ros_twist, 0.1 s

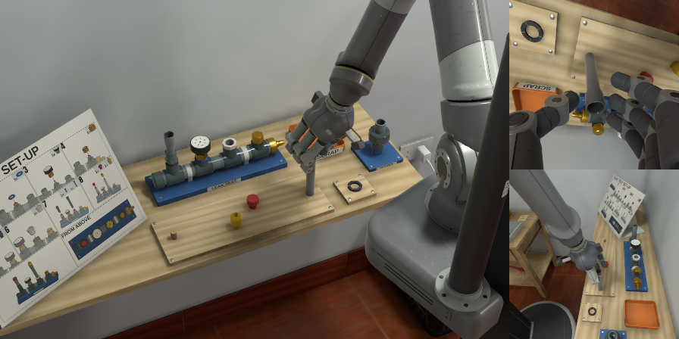R 508 -49 138, 30 8 -95, 5 99 10, 38, tips 0 -32 175, 30 29 178, 0 29 178, -30 29 178. Base. Camera -484 941 1395, 56 -46 -68, -64 -77 -1

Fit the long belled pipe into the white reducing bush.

twist: {linear: {x: 0.000, y: 0.000, z: 0.000}, angular: {x: 0.00, y: 0.00, z: 0.00}}
gripper: {position: 0.038}
thumb: {thumb_x: 0.000, thumb_y: 0.000, thumb_z: 0.000}
index: {index_x: 0.000, index_y: 0.000, index_z: 0.000}
middle: {middle_x: 0.000, middle_y: 0.000, middle_z: 0.000}
ring: {ring_x: 0.000, ring_y: 0.000, ring_z: 0.000}
cmd_vel: {linear: {x: 0.000, y: 0.000}, angular: {z: 0.00}}
